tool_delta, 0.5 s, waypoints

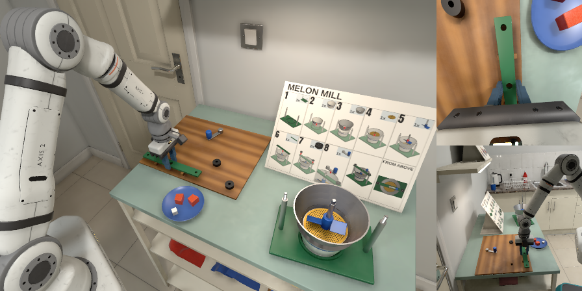R -227 662 666, 0 100 0, -48 0 -88, 28. Base. Camera 693, -6 66 75, 100 8 0

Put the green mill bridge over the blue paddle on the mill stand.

R551505443500500500472 B500500500
